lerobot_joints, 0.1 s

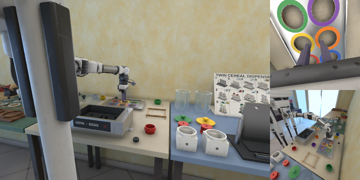R joints -25 90 100 54 85 82 58, 910 -18 48, 0 0 -100, -100 -5 0, 26. Torso joints 648. Base. Camera -71 -345 370, 94 23 -23, 24 -97 1
{"j1.pos": -25.3, "j2.pos": 89.6, "j3.pos": 100.0, "j4.pos": 54.4, "j5.pos": 84.5, "j6.pos": 81.7, "j7.pos": 58.3, "grip.pos": 24, "t1.pos": 648.3, "forward.pos": 0.0, "left.pos": 0.0, "turn_left.pos": 0.0}

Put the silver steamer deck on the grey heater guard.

{"j1.pos": -24.9, "j2.pos": 88.6, "j3.pos": 100.4, "j4.pos": 53.5, "j5.pos": 85.0, "j6.pos": 80.8, "j7.pos": 58.7, "grip.pos": 35, "t1.pos": 648.2, "forward.pos": -0.2, "left.pos": 0.0, "turn_left.pos": 0.0}
